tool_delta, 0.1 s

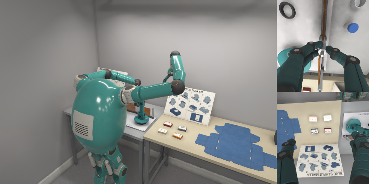R 259 538 1347, -1 100 0, -87 -1 49, 126, tips 0 -75 146, 12 74 147, -12 74 147. L -2 883 1716, 1 100 -3, 49 2 87, 6, tips 0 14 145, 12 -7 146, -12 -12 147. Base. Camera 985, 0 40 92, 100 -1 0

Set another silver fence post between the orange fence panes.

R500500500i500500500m500500500 L500500500500500500494t500497499i500501500m500503499
